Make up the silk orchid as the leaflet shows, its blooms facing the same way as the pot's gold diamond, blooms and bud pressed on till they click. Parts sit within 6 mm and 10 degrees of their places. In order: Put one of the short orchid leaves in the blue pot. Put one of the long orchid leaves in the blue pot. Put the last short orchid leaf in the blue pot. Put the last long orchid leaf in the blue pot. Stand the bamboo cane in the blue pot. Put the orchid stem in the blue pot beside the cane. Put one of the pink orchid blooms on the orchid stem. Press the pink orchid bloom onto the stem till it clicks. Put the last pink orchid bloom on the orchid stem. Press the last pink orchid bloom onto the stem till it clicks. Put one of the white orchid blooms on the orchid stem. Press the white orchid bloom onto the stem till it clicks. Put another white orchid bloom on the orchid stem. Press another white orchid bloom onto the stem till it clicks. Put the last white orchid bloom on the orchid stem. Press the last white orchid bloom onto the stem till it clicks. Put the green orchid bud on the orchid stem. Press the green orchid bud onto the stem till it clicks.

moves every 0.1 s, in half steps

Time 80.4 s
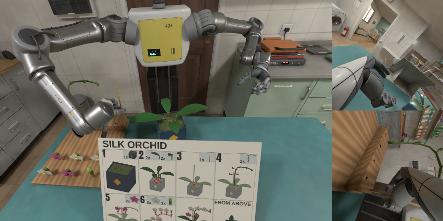C540 R438624408547556568418500557007t516533634i517567636m507547580r489543571e380543398 L584599407413526459457500590061t512488634i525410635m506411635r489456571e634572536

Ri501494500
Rt501504500i501494500
Rt501503500i501494500
Rt500503500i500494500
Rt500503501i500494500
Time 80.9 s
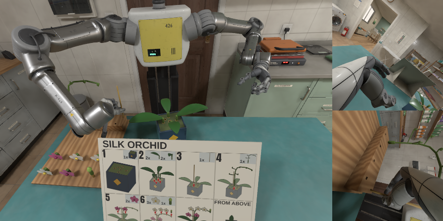C540 R438624408547556568418500557000t516538634i517559636m507547580r489543571e380543398 L584599407413526459457500590061t512488634i525410635m506411635r489456571e634572536

Rt500503500
Rt500501500
Rt500503498i501495498m500500498r500500499
Rm500500497r500501497
Ri500497499m500500497r500500497
Ri500498499m500500497r500501497
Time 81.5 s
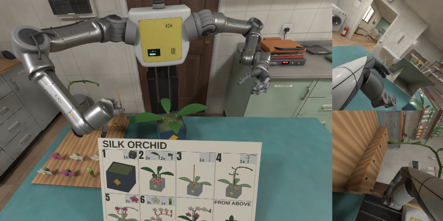C540 R437624408547556568418500557000t516537634i518556636m507547578r489544569e380543398 L584599407413526459457500590061t512488634i525410635m506411635r489456571e634572536

hold
hold
R501488502
R501474502
R501456502
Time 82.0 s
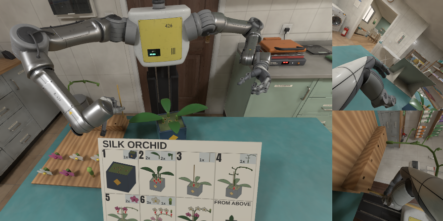C540 R437621408547556568418500557000t516537634i518555635m507547576r489544567e380541398 L584599407413526459457500590061t512488634i525410635m506411635r489456571e634572536

R501448502
R503454501500502500500e499474504
R508464499500504500500e503480501
R529472493500510500500e511488494
R555478487499514498500e521496487
